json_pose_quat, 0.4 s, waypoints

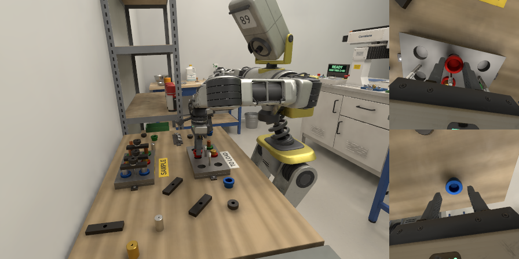R 235 -289 52, -16 1 -99, 0 -100 -1, 57. L 363 23 63, 8 0 -100, -1 -100 0, 39. Base. Camera 494 814 440, -14 -93 -33, -99 17 -4
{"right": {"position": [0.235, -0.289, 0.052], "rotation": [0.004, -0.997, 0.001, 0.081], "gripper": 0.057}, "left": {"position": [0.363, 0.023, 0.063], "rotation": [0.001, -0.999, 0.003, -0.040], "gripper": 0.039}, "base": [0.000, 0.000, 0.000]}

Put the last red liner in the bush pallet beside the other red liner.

{"right": {"position": [0.234, -0.291, 0.049], "rotation": [0.001, -0.997, 0.001, 0.080]}, "left": {"position": [0.363, 0.023, 0.062], "gripper": 0.029}}
